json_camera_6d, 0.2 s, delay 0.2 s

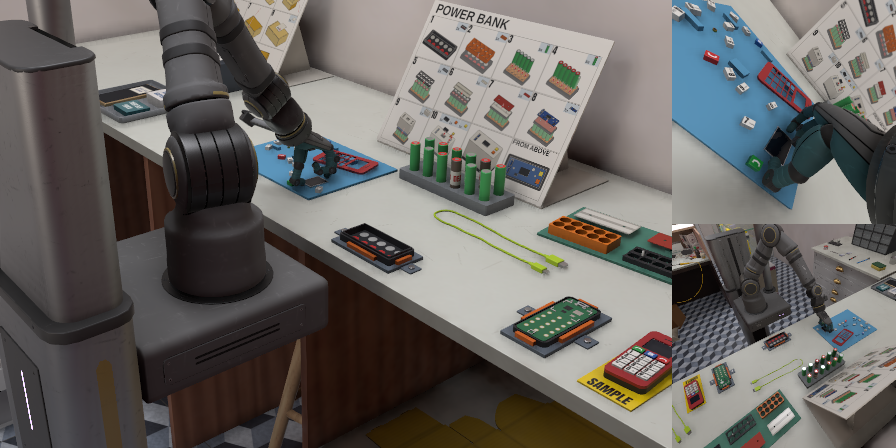R -38 -74 1609, 0 90 43, 79 -26 56, 27, tips 13 12 91, 13 67 91, 5 36 62. Base. Camera 640, 0 -90 -44
{"arm": {"position": [-0.038, -0.074, 1.609], "rotation": [-0.614, -0.341, 0.712, 0.789, -0.261, 0.555], "gripper": 0.027, "thumb": [0.013, 0.012, 0.091], "index": [0.013, 0.067, 0.091], "middle": [0.005, 0.036, 0.062]}, "base": [0.000, 0.000, 0.000]}

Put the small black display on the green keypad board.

{"arm": {"position": [-0.038, -0.072, 1.610], "rotation": [-0.614, -0.341, 0.712, 0.789, -0.262, 0.555], "gripper": 0.021, "thumb": [0.013, 0.017, 0.091], "index": [0.013, 0.062, 0.092], "middle": [0.005, 0.036, 0.062]}, "base": [0.000, 0.000, 0.000]}
